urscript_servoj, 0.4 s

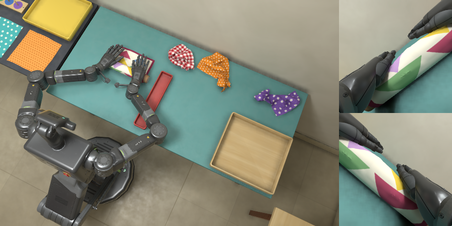R joints 78 32 -86 92 6 -48 79, 674 -73 -2, 50 11 -86, 84 19 52, 29, tips 51 105 74, 27 143 97, 4 154 102, -17 145 98, -40 123 85. L joints 73 34 -79 93 5 -49 74, 672 90 -2, 50 -11 -86, -84 17 -52, 30, tips 56 -104 75, 27 -143 96, 4 -153 102, -18 -145 98, -40 -123 85. Torso joints 184. Base. Camera 71 -559 1626, 25 11 -96, 43 -90 1
servoj([1.3643, 0.5595, -1.5000, 1.6037, 0.0960, -0.8437, 1.3761]) # right
rq_move(179) # right
set_thumb([0.051, 0.105, 0.074]) # right
set_index([0.027, 0.143, 0.097]) # right
set_middle([0.004, 0.154, 0.102]) # right
set_ring([-0.017, 0.145, 0.098]) # right
set_little([-0.040, 0.123, 0.085]) # right
servoj([1.2781, 0.5905, -1.3832, 1.6271, 0.0911, -0.8494, 1.2971]) # left
rq_move(176) # left
set_thumb([0.056, -0.104, 0.075]) # left
set_index([0.027, -0.143, 0.096]) # left
set_middle([0.004, -0.153, 0.102]) # left
set_ring([-0.018, -0.145, 0.098]) # left
set_little([-0.040, -0.123, 0.085]) # left
set_torso([0.184])
set_base([0.000, 0.000, 0.0000])

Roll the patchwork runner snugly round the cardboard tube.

servoj([1.3714, 0.5327, -1.4952, 1.5373, 0.1052, -0.8063, 1.3605]) # right
rq_move(178) # right
set_thumb([0.050, 0.105, 0.074]) # right
set_middle([0.004, 0.153, 0.102]) # right
set_ring([-0.018, 0.145, 0.098]) # right
set_little([-0.040, 0.122, 0.086]) # right
servoj([1.2879, 0.5644, -1.3798, 1.5590, 0.1010, -0.8098, 1.2800]) # left
rq_move(174) # left
set_thumb([0.056, -0.103, 0.075]) # left
set_index([0.027, -0.144, 0.096]) # left
set_ring([-0.018, -0.144, 0.098]) # left
